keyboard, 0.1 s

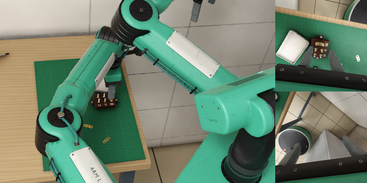R 298 859 1164, 0 100 0, 54 0 84, 110. L 24 1070 985, 4 100 1, 21 0 -98, 41. Camera 1969, 8 73 68, 99 -10 0

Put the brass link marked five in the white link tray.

L> d1 f4 w1
